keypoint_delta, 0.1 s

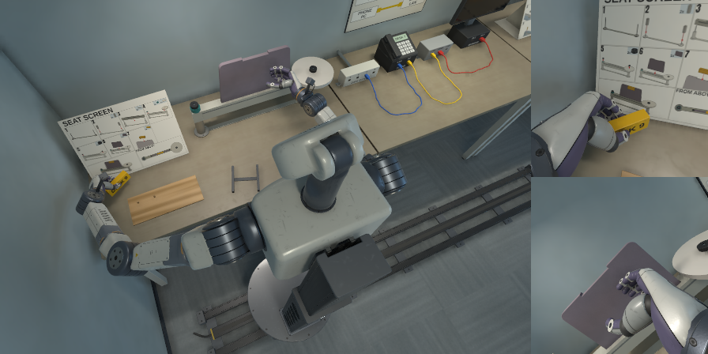R 29 884 966, -97 7 21, 21 -4 98, 58, tips 15 11 124, 21 84 125, 4 83 125, -12 84 122, -27 86 110. L -617 1124 602, 33 82 47, 81 0 -59, 18, tips 16 -31 124, 21 -65 125, 4 -64 124, -13 -62 122, -28 -62 110. Base. Camera 1962, 1 87 49, 100 -1 0

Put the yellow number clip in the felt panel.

R500500500499500496501500505t500500500i500500500m500500500r500500500l500500500 L499491500490500508514500491t501473489i499517494m500507497r501504498l500500500
